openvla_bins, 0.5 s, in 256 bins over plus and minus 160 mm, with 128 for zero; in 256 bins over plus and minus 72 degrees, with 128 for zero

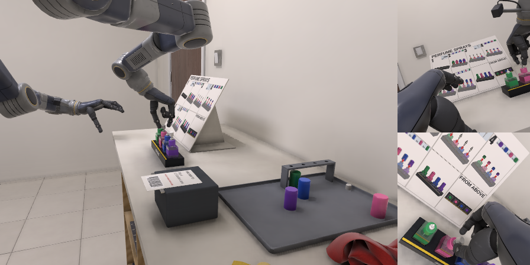R -123 -30 972, 4 97 26, 93 -13 35, 8, tips 15 29 125, 16 63 125, 6 43 71, -10 40 62, -21 40 56. L -366 -53 1130, 73 69 1, -68 72 -16, 96, tips 15 12 123, 21 -106 124, 4 -106 125, -13 -107 122, -28 -104 102. Base. Camera 1149, 1 -97 -24

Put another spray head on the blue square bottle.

159 100 101 129 136 130 22 128 129 127 128 128 128 128 128 129 128 128 130 128 128 130 128 128 128 128 128 128 255 128 128 128 128 128 128 128 128 128 128 128 128 128 128 128 128 128 128
